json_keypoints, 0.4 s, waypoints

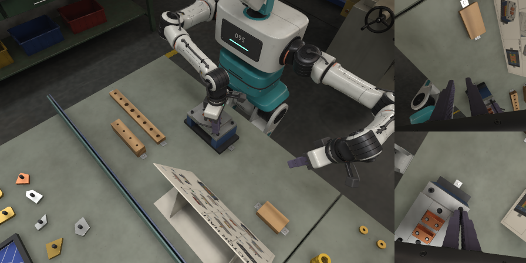R 394 140 125, -2 5 -100, 90 43 1, 6. L 340 449 208, 0 -42 -91, 94 -31 14, 26. Base. Camera 869 543 983, -39 -42 -82, -74 67 1
{"right": {"points": [396.5, 133.4, 245.0, 382.8, 134.2, 125.1, 405.8, 145.3, 125.2]}, "left": {"points": [339.9, 498.9, 316.8, 361.3, 441.5, 211.1, 318.1, 455.8, 204.6]}, "base": [0.0, 0.0, 0.000]}

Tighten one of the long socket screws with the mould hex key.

{"right": {"points": [392.5, 132.1, 245.0, 381.6, 137.1, 125.1, 401.1, 141.8, 125.2]}, "left": {"points": [339.9, 499.0, 316.5, 361.2, 441.5, 210.8, 318.0, 455.8, 204.3]}, "base": [-0.1, -0.1, 0.000]}
